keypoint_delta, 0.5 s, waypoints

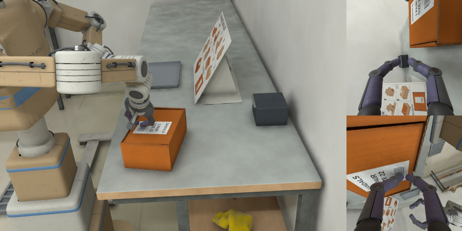R -162 616 1046, -14 83 54, -92 -32 25, 3, tips 0 -9 145, 0 10 147. L -140 552 1221, 80 33 -50, -33 94 8, 15, tips 0 16 146, 0 -16 146. Base. Camera 726, -4 49 87, 100 8 0

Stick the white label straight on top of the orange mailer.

R504470488502503499494500501t500498501i500500500 L500500500502496500499504501t500500500i500500500
